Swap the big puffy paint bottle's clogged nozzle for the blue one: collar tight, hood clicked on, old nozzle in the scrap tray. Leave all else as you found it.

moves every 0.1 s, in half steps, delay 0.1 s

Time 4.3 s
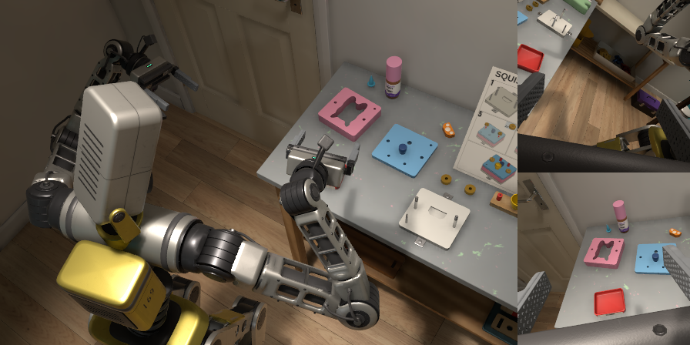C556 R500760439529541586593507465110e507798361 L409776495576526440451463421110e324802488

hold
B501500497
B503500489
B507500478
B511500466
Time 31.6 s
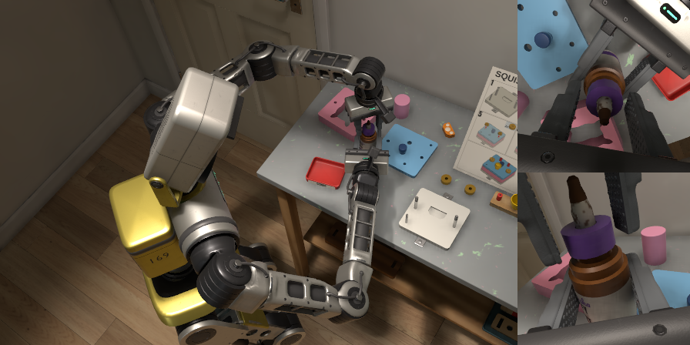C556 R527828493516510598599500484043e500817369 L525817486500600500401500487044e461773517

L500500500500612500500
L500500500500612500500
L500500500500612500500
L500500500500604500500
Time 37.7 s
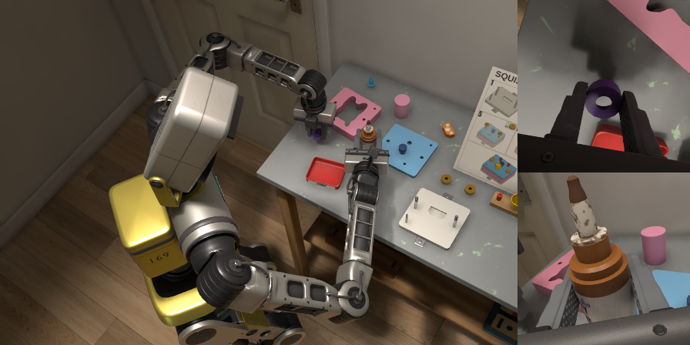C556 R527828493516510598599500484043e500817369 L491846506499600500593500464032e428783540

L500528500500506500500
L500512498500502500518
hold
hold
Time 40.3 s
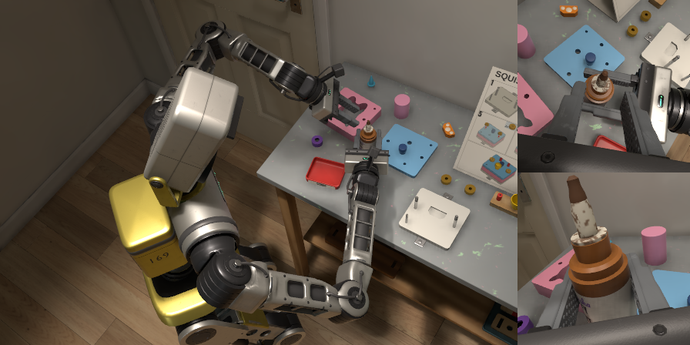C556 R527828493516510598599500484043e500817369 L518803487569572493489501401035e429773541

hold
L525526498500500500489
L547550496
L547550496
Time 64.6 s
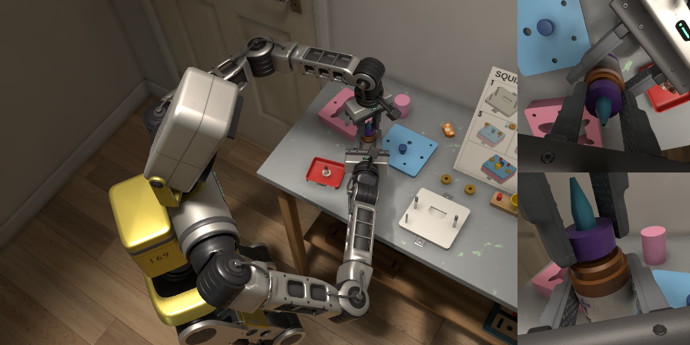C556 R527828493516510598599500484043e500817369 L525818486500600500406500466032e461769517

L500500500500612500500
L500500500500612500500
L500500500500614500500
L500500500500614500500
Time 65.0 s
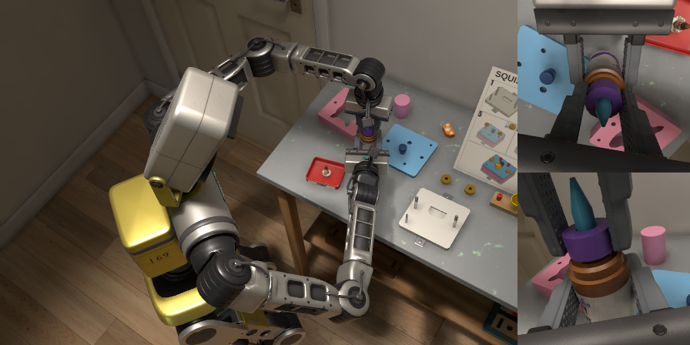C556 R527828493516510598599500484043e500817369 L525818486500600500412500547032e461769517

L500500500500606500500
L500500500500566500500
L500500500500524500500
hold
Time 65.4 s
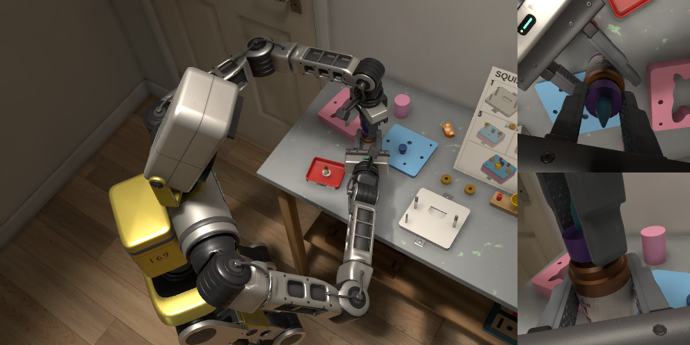C556 R527828493516510598599500484043e500817369 L525818486500600500462500593032e461769517

hold
L500500500500500500512
hold
hold
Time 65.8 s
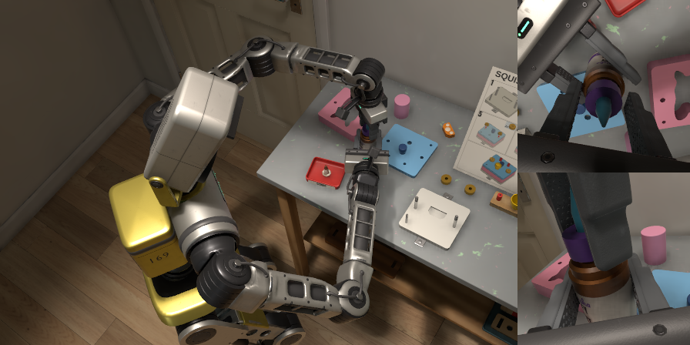C556 R527828493516510598599500484043e500817369 L525818486500600500464500593044e461769517

hold
L500500500500492500500
L500500500500454500500
L500500500500412500500
L498500500500392500500
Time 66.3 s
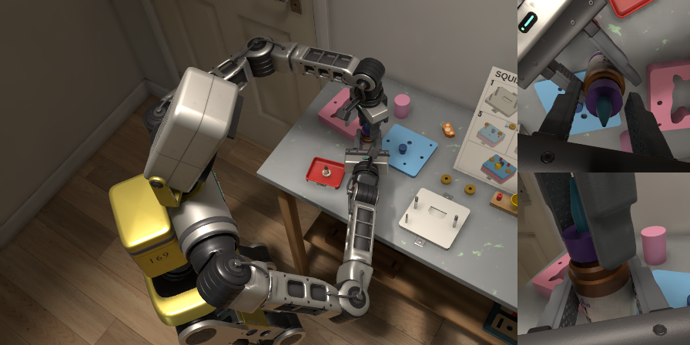C556 R527828493516510598599500484043e500817369 L525818486500600500452500587044e461769517

L498500500500388500500
L500500500500388500500
L500500500500388500500
L500500500500386498500e495492503
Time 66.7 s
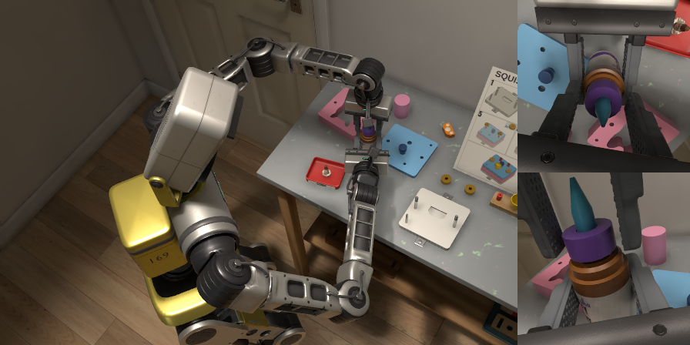C556 R527828493516510598599500484043e500817369 L525818486500600500403500526044e461770517

Re498504500 L500500500500386498500
L500498500500388500500
L500498500500388500500
L500502500500386500500
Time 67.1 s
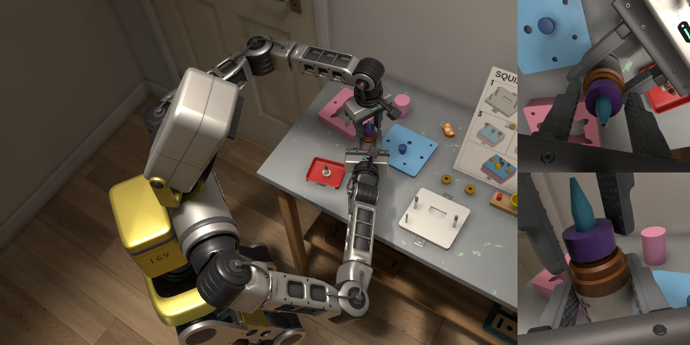C556 R527827493516510598599500484043e500817369 L525818486500600500416500446044e460768517

L500500500500386500500
L500500500500388500500
L500500500500388500500
L500500500500386500500
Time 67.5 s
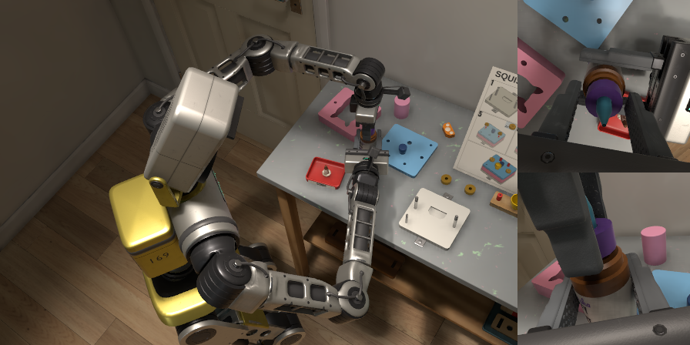C556 R527828493516510598599500484043e500817369 L525818486500600500483500401044e460768517

L500500500500386500500
L500500500500388500500
L500500500500388500500
L500500500500388500500
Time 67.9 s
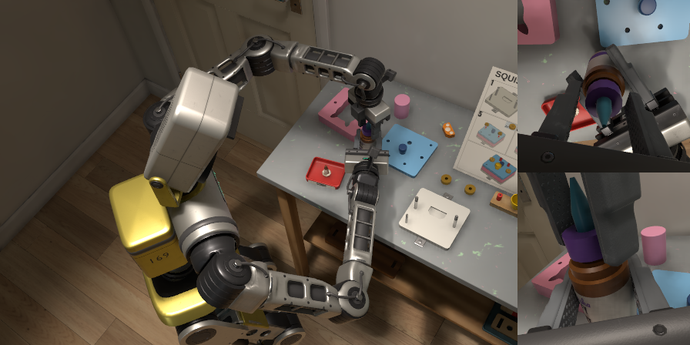C556 R527828493516510598599500484043e500817369 L525818486500600500562500421044e460769517

L498500500500386500500
L498500500500386500500
L500500500500388500500
L500500500500388500500
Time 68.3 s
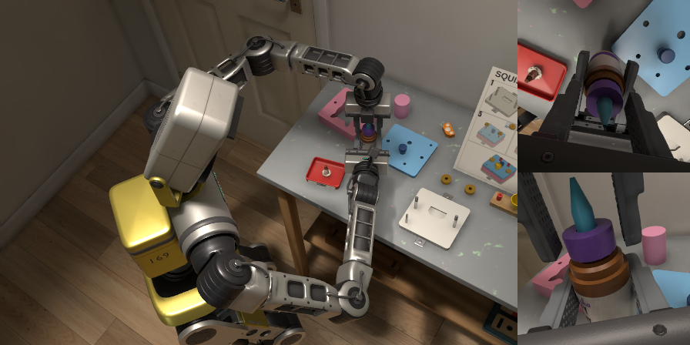C556 R527828493516510598599500484043e500817369 L525818486500600500600500493044e460769518

L500500500500394500500
L500500500500432500500
hold
hold
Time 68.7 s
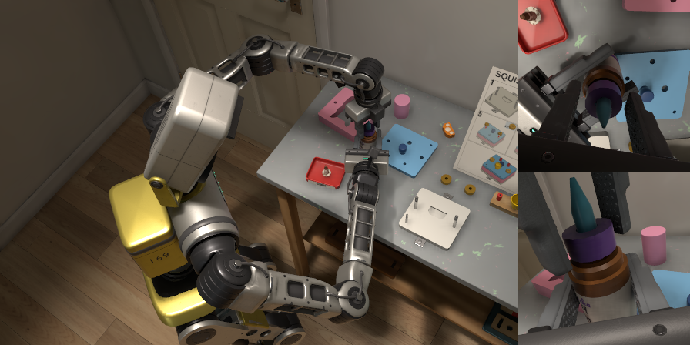C556 R527828493516510598599500484043e500817369 L525818487500600500580500560044e460769518

L500500500500500500477
hold
hold
hold
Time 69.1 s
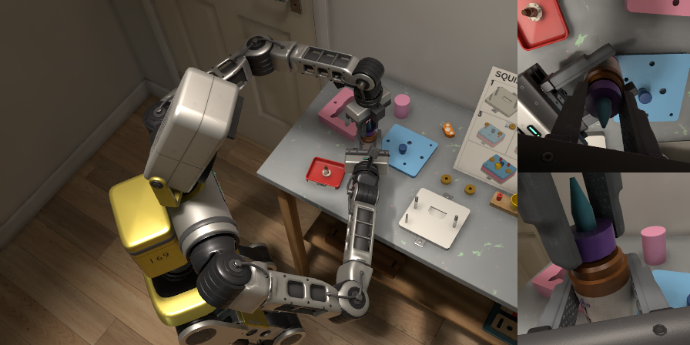C556 R527828493516510598599500484043e500817369 L525818486500600500580500560032e460769518

L500500500500508500500
L500500500500546500500
L500500500500588500500
L500500500500608500500
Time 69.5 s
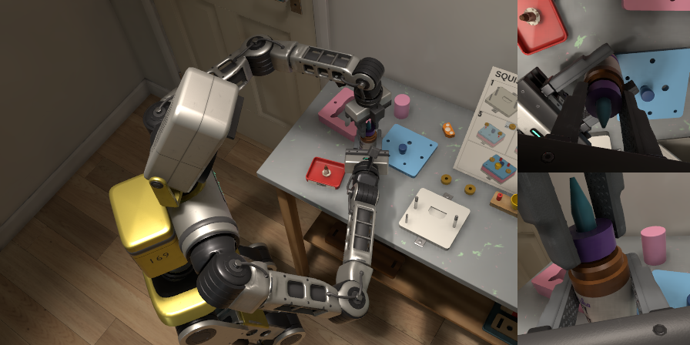C556 R527828493516510598599500484043e500817369 L525818487500600500588500548032e460769518

L500500500500612500500
L500500500500614500500
L500500500502614500500
L498500500502614500500
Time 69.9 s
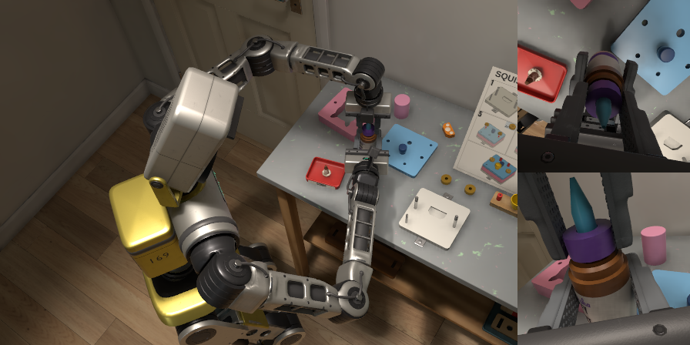C556 R527828493516510598599500484043e500817369 L525818487500600500595500470032e460769517

L498500500500614500500
L500500500500612500500
L500500500500612500500
L500500500500612500500
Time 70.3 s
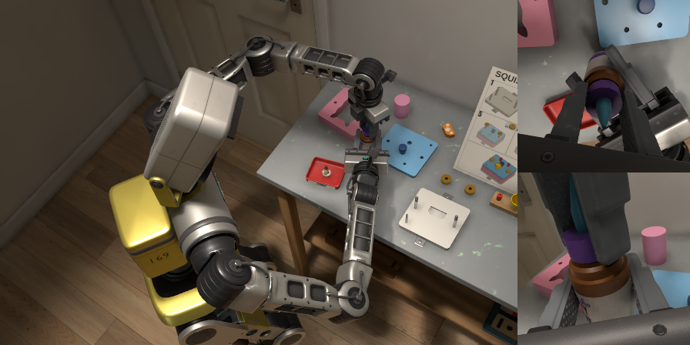C556 R527828493516510598599500484043e500817369 L525818486500600500542500409032e460769517

L500500500500614500500
L500500500500614500500
L498500500500612500500
L498500500500612500500
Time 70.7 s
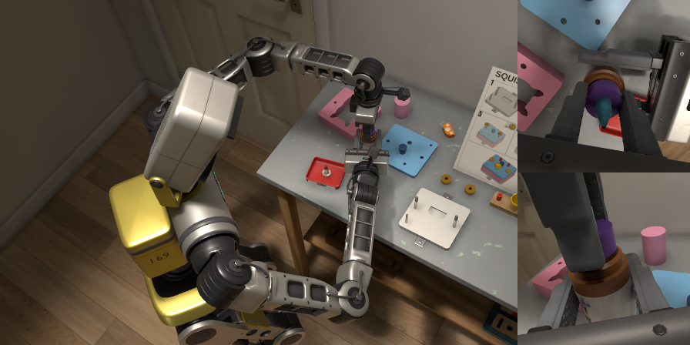C556 R527828493516510598599500484043e500817369 L525818486500600500461500408032e460769517

L500500500500614500500
L500500500500614500500
L500500502500612500500
L500500502500612500500
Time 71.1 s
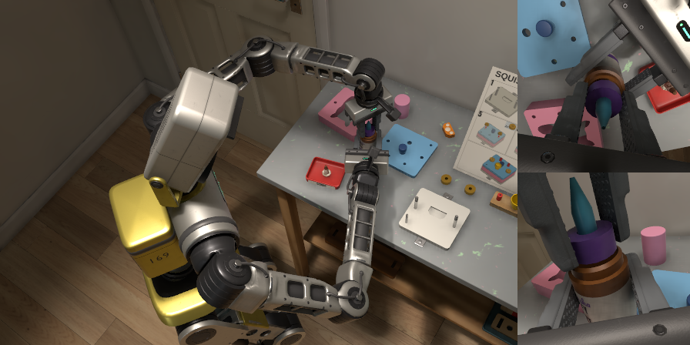C556 R527828493516510598599500484043e500817369 L525818486500600500406500467032e461769517

L498500500500608500500
L498498498500570500500
L498498500500528500500
hold
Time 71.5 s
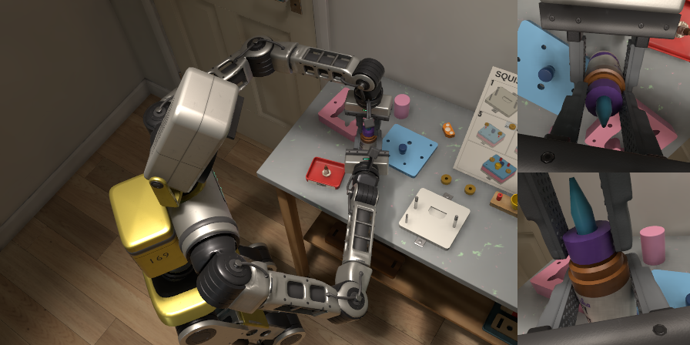C556 R527828493517510598599499483043e499818370 L526818487501600500406501534032e460770518

hold
L498498500500544502500
L498498500500580502500
L496498499502562500500
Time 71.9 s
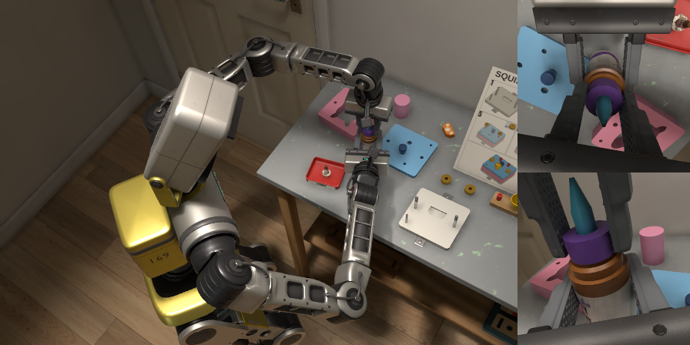C556 R527828493517510598599499483043e499819370 L526818487501600500411501546033e460770517

L498498500502524500500
hold
L500500500
L500500500500508500500
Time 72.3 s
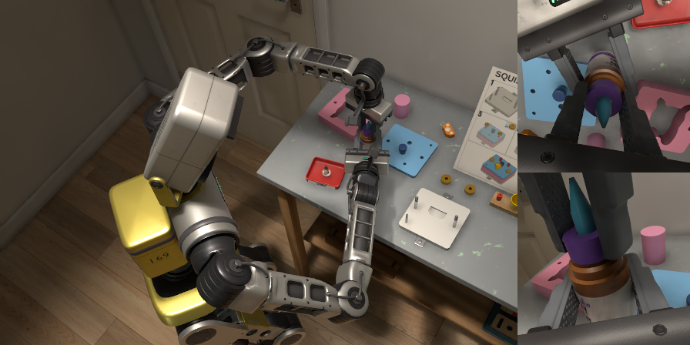C556 R527828493516511598599500484043e500817369 L525818486500600500427500569032e460769517

L500500500500544500500
L500500500500574500500
L496502499500560502500
hold
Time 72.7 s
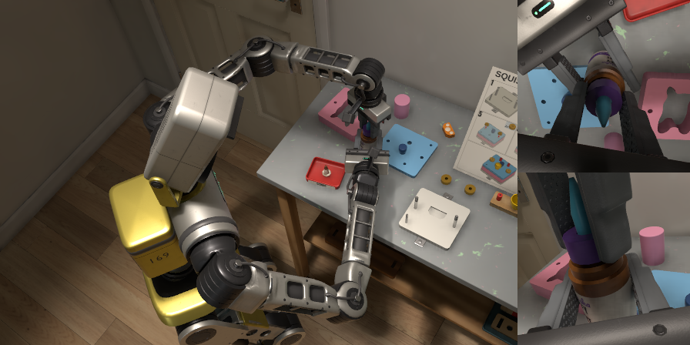C556 R527828493517510598599500483043e499819370 L526818486500600500448500586033e460770517

L500500502500506500500
hold
L500500500
L500500500500504500500
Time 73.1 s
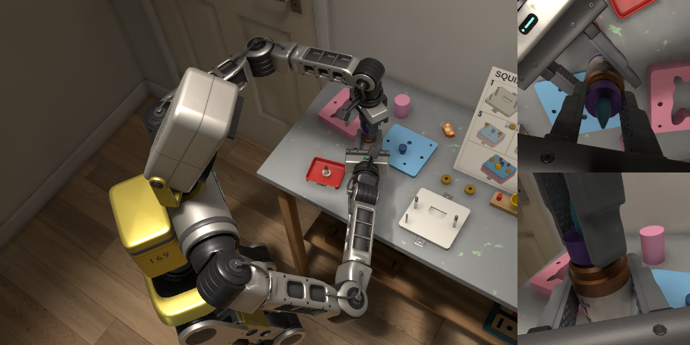C556 R527828493517511598599500483043e500818370 L525818486500600500458500591032e460770517

L500500500500524500500
L500500500500546500500
L498500500500558500500
L498500500500554500500
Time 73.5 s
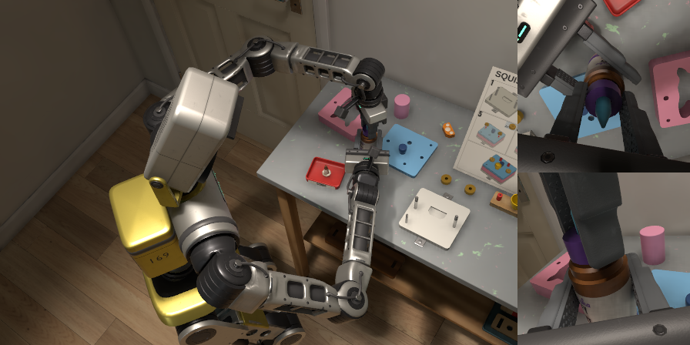C556 R527828493516511598599500484043e500818370 L525818486500600500479500598032e460770517

L498500500500536500500
hold
hold
hold
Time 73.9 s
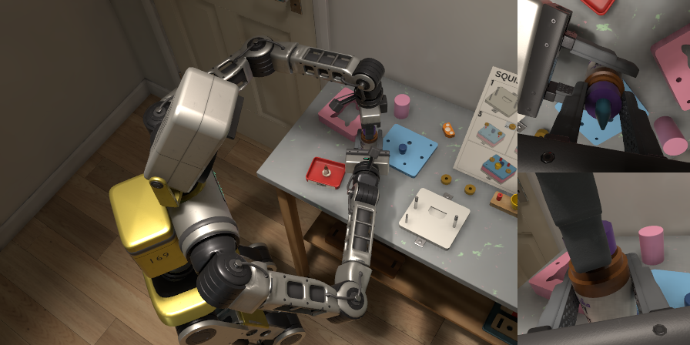C556 R527828493517511598599500483043e499818370 L525818486500600500499500600033e460770517

L500500500500502500520
hold
hold
hold
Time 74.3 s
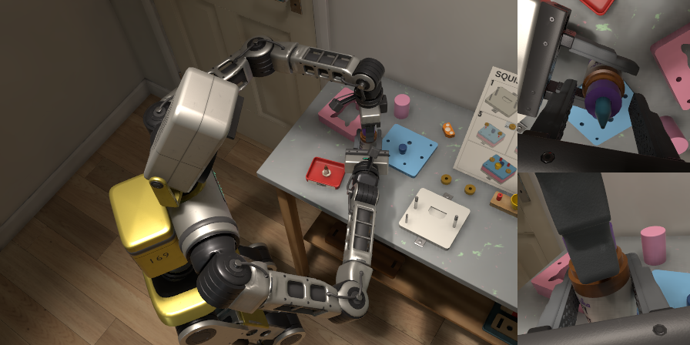C556 R527828493516510598599500484043e500817369 L525818486500600500499500600052e460770517

L500500500500476500500
L500500500500432500500
L500500500500398500500
L500500500500388500500
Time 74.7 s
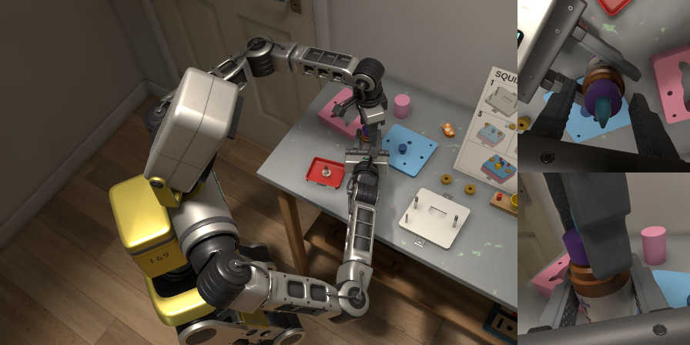C556 R527828493516510598599500484043e500817369 L525818486500600500468500595052e460770517

L500484500500388500503
L500458500500390500500
L501444504500394498503
L502450513499400494500
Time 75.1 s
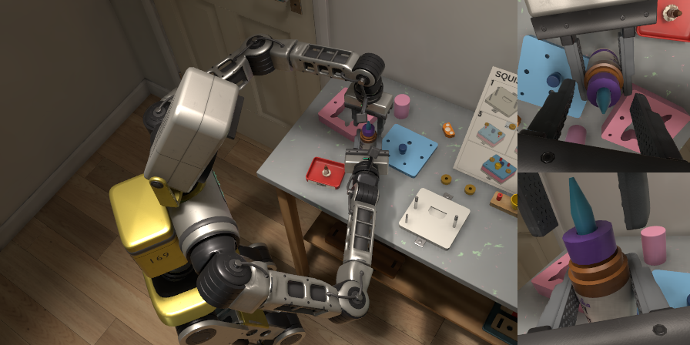C556 R527828493516510598599500484043e500817369 L525811487501600500405500532058e460766517

L505470529496410485500
L508494550494424477500e462496544
L509512563493434470500
L513520567489438468500
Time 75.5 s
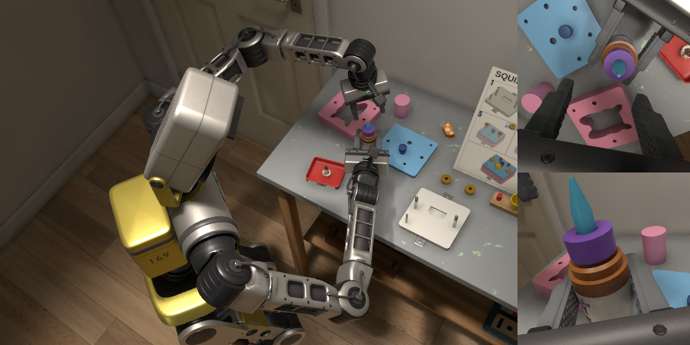C556 R527828493516510598599500484043e500817369 L527808494513599500403513480058e456765522

L518528562485440467500
L520532558483442467500
L523536553479442466507
L528540549478442466500
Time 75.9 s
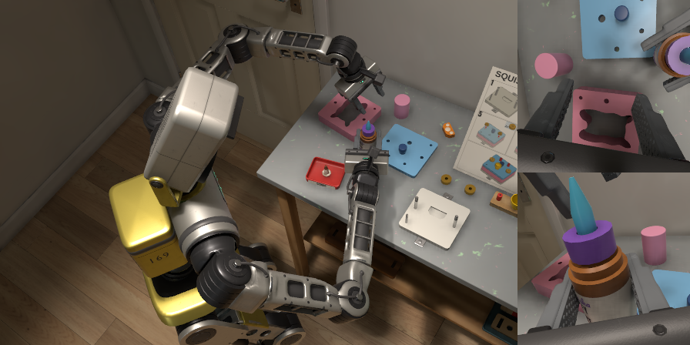C556 R527828493516510598599500484043e500817369 L531814507537593501427530439058e445770532

L531546546475444467513
L531548542471446467500
L532550540468448464505
L534550538466450464500
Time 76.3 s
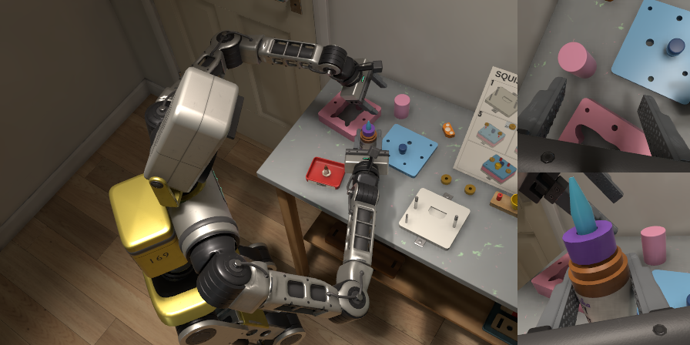C556 R527828493516510598599500484043e500817369 L537824517558582503466528410077e437779537

L534552538461454465506
L534550538457456464500
L525540531466466472500
L512520514484484485500
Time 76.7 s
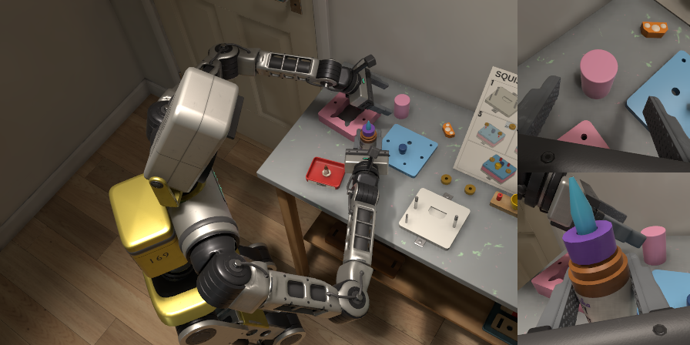C556 R527828493516510598599500484043e500817369 L544835525575566505502504400082e432790537

hold
L500500500500500500500
hold
L500500500
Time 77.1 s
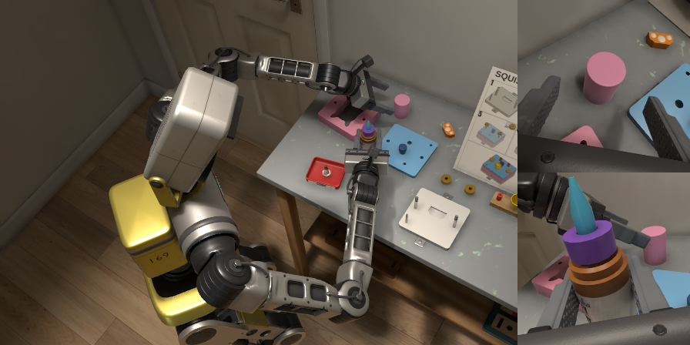C556 R527828493516510598599500484043e500817369 L545836526578563505506500400082e432793536

L514510500500500500489
L538530503
L555544501500500500491
L555546501
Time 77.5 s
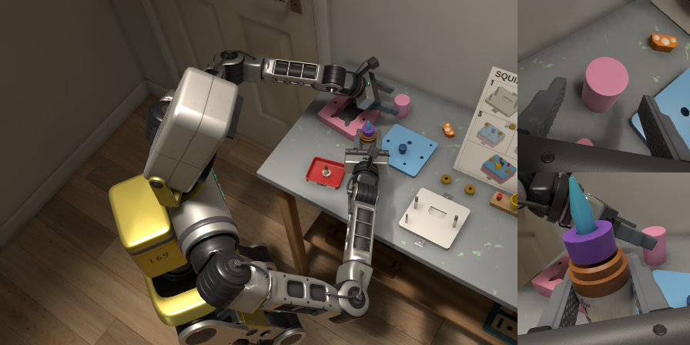C556 R527828493516510598599500484043e500817369 L550840526577563505506500400062e435794534

L546538502
L534528502
L520516501
L508506501
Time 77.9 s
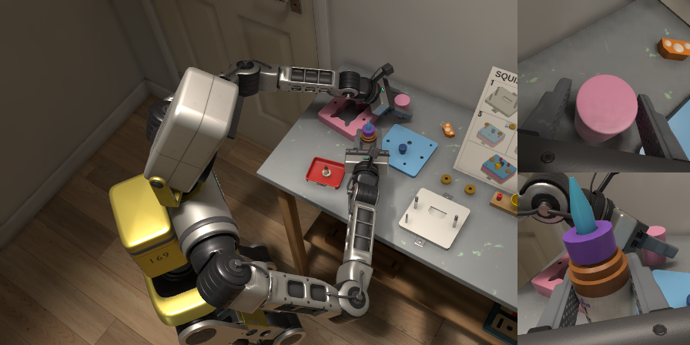C556 R527828493516510598599500484043e500817369 L559847527577563505506500400062e445797526

hold
hold
L500500500500500500470
hold
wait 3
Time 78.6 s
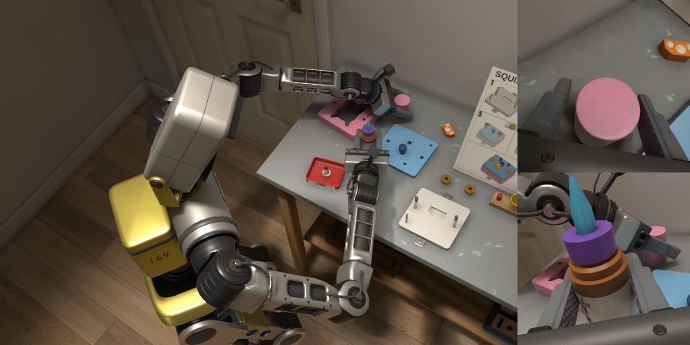C556 R527828493516510598599500484043e500817369 L559848527578563505506500400054e446798525

hold
hold
hold
L500458498500502500500
L497418495500506500490e491458527
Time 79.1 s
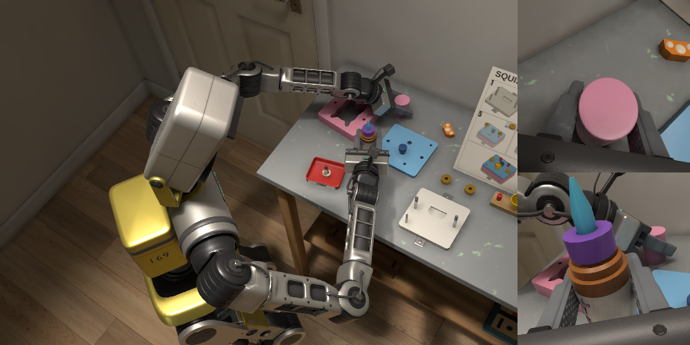C556 R527828493516510598599500484043e500817369 L559847527577563505506500400040e446798525

Re500502500 L489398484500506500500
L477410468500506500500
L468414452500508500500
L461418443500508500500
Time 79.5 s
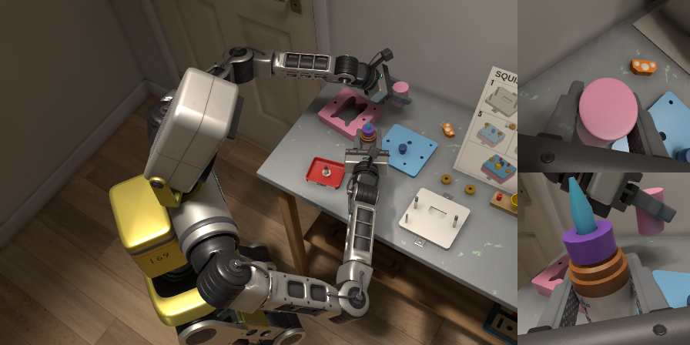C556 R527828493516510598599500484043e500817369 L556827522578563501502500400039e443789531

L458418438500508500500
L456420438500508500500
L456420436500506502500
L456422436500506502500
